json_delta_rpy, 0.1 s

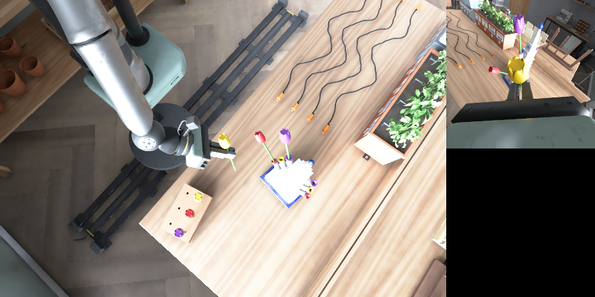R 513 -13 291, 73 51 -46, 68 -64 36, 5. Base. Camera 632 -172 1038, -18 20 -96, 77 64 -1

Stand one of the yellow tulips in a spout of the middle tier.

{"arm": {"position": {"x": 10.4, "y": 19.8, "z": -2.4}, "rotation": {"roll": -1.1, "pitch": -1.3, "yaw": 2.4}, "grip": 0.00}}
